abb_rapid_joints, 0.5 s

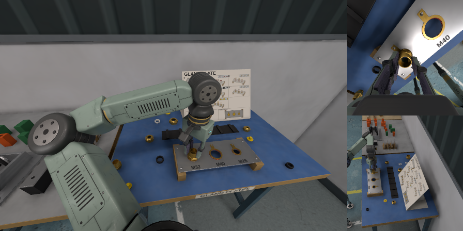R joints -47 106 59 129 57 102 137, 506 -122 963, 0 0 -100, -74 -67 0, 30. Torso joints 577. Base. Camera 243 -11 1323, 81 -11 -58, -13 -99 0
MoveAbsJ [-46.7,106.3,58.7,129.1,56.8,102.0,137.1], vmax, fine, tool0;
g_MoveTo 30.2;
Set_torso [577.4];
Set_base [0.0,0.0,0.0];

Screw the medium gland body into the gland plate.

MoveAbsJ [-43.8,101.6,57.0,129.1,58.9,106.5,157.8], vmax, fine, tool0;
g_MoveTo 20.6;
Set_torso [578.8];
Set_base [-0.1,0.0,0.0];
